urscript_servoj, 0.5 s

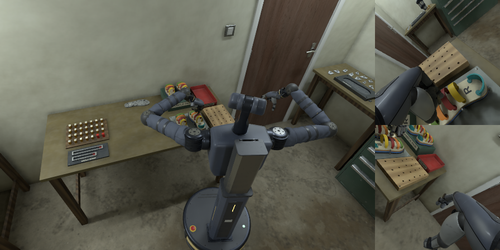R joints 84 83 -64 116 99 -71 -1, 458 -332 169, 1 0 -100, 82 57 0, 82, tips 15 -2 124, 24 95 125, 6 95 125, -10 41 66, -21 39 59. L joints 80 54 -77 107 101 -61 -25, 500 145 71, 2 -2 -100, -29 96 -2, 0, tips 21 -43 80, 18 -44 123, 6 -43 74, -10 -40 66, -22 -39 60. Torso joints 596. Base. Camera -714 337 1143, 71 -7 -70, -6 -100 4
servoj([1.4576, 1.4502, -1.1155, 2.0241, 1.7215, -1.2370, -0.0205]) # right
rq_move(37) # right
set_thumb([0.015, -0.002, 0.124]) # right
set_index([0.024, 0.095, 0.125]) # right
set_middle([0.006, 0.095, 0.125]) # right
set_ring([-0.010, 0.041, 0.066]) # right
set_little([-0.021, 0.039, 0.059]) # right
servoj([1.3953, 0.9491, -1.3454, 1.8594, 1.7570, -1.0604, -0.4398]) # left
rq_move(255) # left
set_thumb([0.021, -0.043, 0.080]) # left
set_index([0.018, -0.044, 0.123]) # left
set_middle([0.006, -0.043, 0.074]) # left
set_ring([-0.010, -0.040, 0.066]) # left
set_little([-0.022, -0.039, 0.060]) # left
set_torso([0.596])
set_base([0.000, 0.000, 0.0000])

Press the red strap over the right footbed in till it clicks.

servoj([1.4593, 1.4503, -1.1125, 2.0208, 1.7249, -1.2408, -0.0231]) # right
rq_move(38) # right
set_index([0.023, 0.095, 0.125]) # right
set_middle([0.006, 0.096, 0.125]) # right
set_ring([-0.010, 0.040, 0.066]) # right
servoj([1.4156, 0.9441, -1.3337, 1.8483, 1.7728, -1.1072, -0.4351]) # left
set_thumb([0.021, -0.044, 0.080]) # left
set_index([0.016, -0.056, 0.127]) # left
set_middle([0.007, -0.044, 0.075]) # left
set_little([-0.022, -0.038, 0.060]) # left
set_torso([0.595])
set_base([0.000, 0.000, 0.0010])
